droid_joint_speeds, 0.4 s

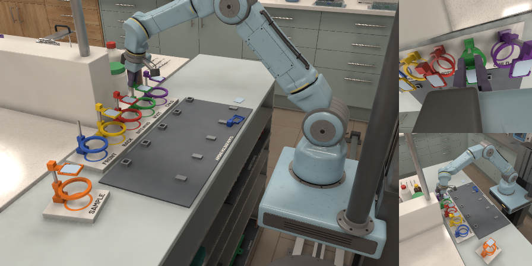R joints 1 37 0 77 -15 58 -16, 700 -14 1031, 28 -1 -96, -2 -100 0, 15. Torso joints 503. Camera 20 972 1529, 34 -79 -51, -92 -39 -2

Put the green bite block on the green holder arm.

[0.00, 0.00, 0.00, 0.00, 0.00, -0.01, 0.00, 0.58, 0.000]
